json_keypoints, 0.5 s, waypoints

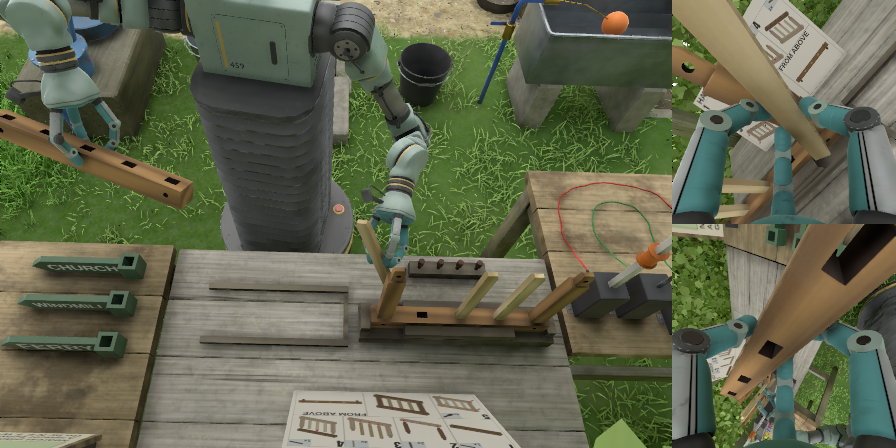R 461 -209 1171, 46 20 -87, -89 19 -42, 44, tips 0 -36 147, 23 14 145, -22 14 145. L 483 371 973, 95 -7 -30, -17 -94 -29, 26, tips 0 25 147, 15 -11 146, -16 -11 145. Base. Camera 930 322 1849, -51 -7 -86, -18 98 3
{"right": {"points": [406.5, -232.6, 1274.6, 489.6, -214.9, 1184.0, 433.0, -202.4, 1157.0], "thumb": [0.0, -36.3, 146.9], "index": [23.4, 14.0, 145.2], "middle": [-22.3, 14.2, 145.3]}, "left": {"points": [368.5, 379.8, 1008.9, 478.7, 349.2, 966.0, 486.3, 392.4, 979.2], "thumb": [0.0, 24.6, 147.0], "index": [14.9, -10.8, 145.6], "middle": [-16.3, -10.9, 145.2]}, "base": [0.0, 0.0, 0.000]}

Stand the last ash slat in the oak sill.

{"right": {"points": [406.2, -232.4, 1275.6, 482.9, -213.3, 1182.0, 439.6, -203.8, 1161.3], "thumb": [0.0, -19.3, 142.3], "index": [21.1, 2.5, 142.2], "middle": [-21.2, 2.2, 142.4]}, "left": {"points": [385.4, 467.2, 995.7, 502.0, 465.8, 963.1, 498.2, 496.8, 963.1], "thumb": [0.0, 15.6, 143.8], "index": [11.9, -6.8, 142.6], "middle": [-12.3, -6.9, 143.2]}, "base": [-0.1, 0.2, 0.000]}
